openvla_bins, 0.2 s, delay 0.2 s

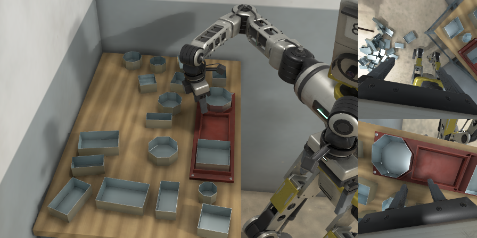R 73 -51 1503, 17 68 71, 33 64 -69, 52. L 310 149 964, -1 73 68, -42 -62 66, 110. Base. Camera 1065, 1 -73 -68

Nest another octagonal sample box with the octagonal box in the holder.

101 152 102 128 125 124 121 128 128 128 128 128 128 255 128 128 128
